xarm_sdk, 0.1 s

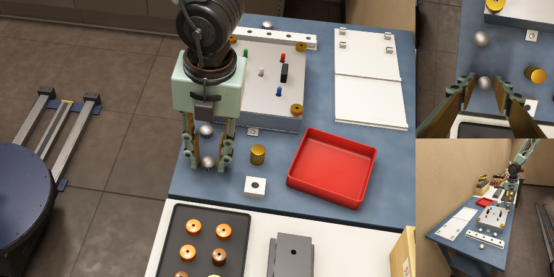R 820 -182 22, 0 0 -100, 100 0 0, 42. Camera 916 -806 782, -10 66 -74, 99 17 1
arm.set_servo_cartesian([819.8, -181.5, 22.3, 179.8, 0.0, 89.9])
arm.set_gripper_position(203)

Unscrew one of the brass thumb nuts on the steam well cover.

arm.set_servo_cartesian([819.8, -181.5, 26.3, 179.8, 0.0, 89.9])
